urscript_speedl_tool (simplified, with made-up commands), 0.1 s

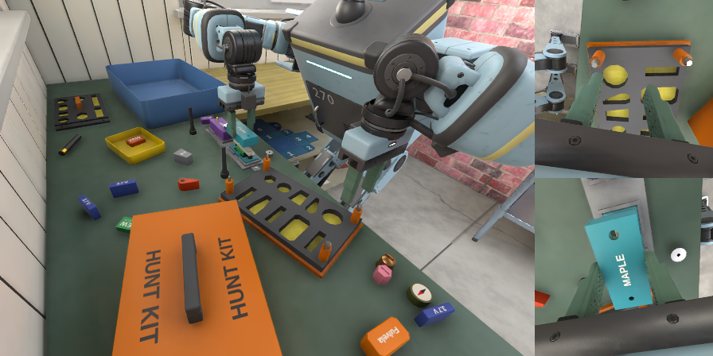R -49 330 625, 0 100 0, 83 0 55, 44. L 184 282 337, 1 100 0, -83 1 -56, 45. Base. Camera 419, 4 62 78, 100 -7 0

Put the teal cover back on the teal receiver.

right: speedl(in_tool([-0.006, 0.010, 0.009, 0.00, 0.00, 0.00]), a=5)
right: rq_move(177)
left: speedl(in_tool([0.000, 0.000, 0.000, 0.00, 0.00, 0.00]), a=5)
left: rq_move(150)
set_base([0.000, 0.000, 0.00])
